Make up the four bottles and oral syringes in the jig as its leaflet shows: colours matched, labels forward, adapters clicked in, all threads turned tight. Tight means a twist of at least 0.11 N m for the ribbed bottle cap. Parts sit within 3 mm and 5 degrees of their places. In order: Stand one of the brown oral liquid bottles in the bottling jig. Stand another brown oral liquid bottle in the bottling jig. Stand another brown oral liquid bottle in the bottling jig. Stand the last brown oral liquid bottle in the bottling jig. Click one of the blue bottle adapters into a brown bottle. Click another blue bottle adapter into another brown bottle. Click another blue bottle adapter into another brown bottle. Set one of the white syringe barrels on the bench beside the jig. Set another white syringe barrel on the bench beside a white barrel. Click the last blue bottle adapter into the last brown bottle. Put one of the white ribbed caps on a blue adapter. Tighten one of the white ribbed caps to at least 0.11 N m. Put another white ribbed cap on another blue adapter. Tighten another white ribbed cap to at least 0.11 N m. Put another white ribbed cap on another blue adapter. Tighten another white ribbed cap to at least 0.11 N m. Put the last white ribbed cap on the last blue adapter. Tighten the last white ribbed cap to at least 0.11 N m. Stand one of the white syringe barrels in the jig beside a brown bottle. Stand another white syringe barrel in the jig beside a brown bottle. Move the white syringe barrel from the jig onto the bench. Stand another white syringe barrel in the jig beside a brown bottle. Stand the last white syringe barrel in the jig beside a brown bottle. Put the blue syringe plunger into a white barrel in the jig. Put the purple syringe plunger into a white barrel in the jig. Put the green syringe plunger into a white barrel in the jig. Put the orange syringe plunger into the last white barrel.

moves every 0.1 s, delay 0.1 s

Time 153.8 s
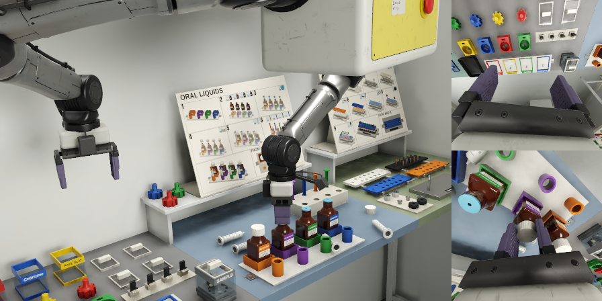C517 R530638546500600500466500406031e584549589 L425588496500600500593500537094e415506423

R499501501500560500500
R500501502500560501500
R500501502500560501500
R500501502500560500500
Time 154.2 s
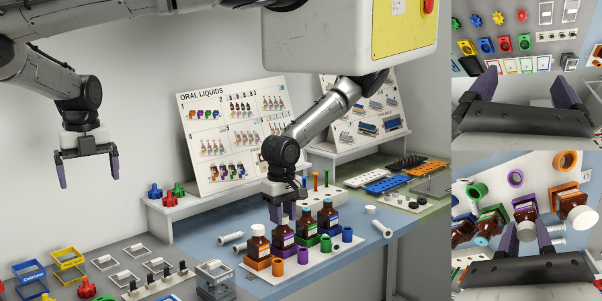C517 R530638547500600499406500467031e593555584 L425588496500600500593500537094e415506423

R500501502501560500500
R500501502501560500500
R500501503501560500500
R501501503501559500500
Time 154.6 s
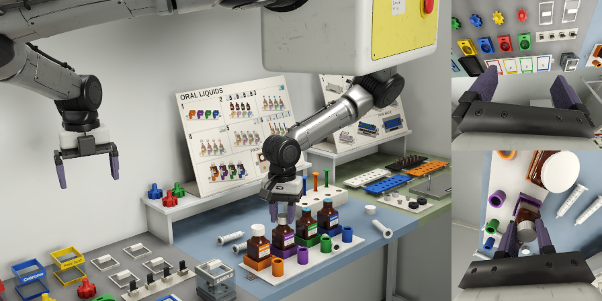C517 R530638547500600499410500543031e598560578 L425588496500600500593500537094e415506423

R501501502501560500500
R501501502501560500500
R501501501500560499500
R501501501500560499500
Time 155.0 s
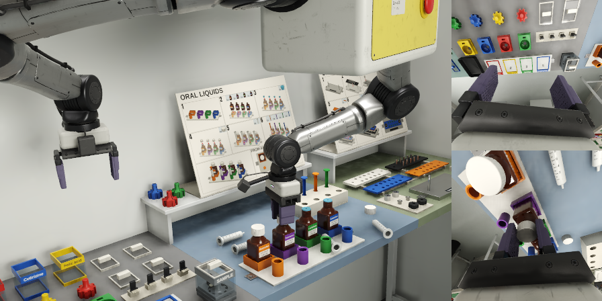C517 R530638547500600499486501599031e606567565 L425588496500600500593500537094e415506423

R501501501501560499500e509514471
R502501500501559499500
R501501500501559499500
R501501500500559499500
